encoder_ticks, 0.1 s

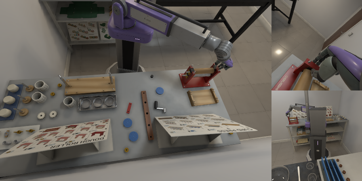R joints -64 93 174 27 -65 -47, 291 696 1026, -1 2 -100, -27 96 2, 19, tips 15 29 122, 23 63 123, 6 63 123, -7 29 65, -17 31 57. Torso joints 696. Base. Camera 905 173 1705, -44 -1 -90, -16 99 7
1322,3101,174,2360,1310,1510,19,15,29,122,23,63,123,6,63,123,-7,29,65,-17,31,57,696,0,0,2048

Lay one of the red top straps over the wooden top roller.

1322,3101,174,2360,1309,1509,22,15,26,122,23,66,123,6,66,123,-7,29,64,-17,31,58,696,0,0,2048
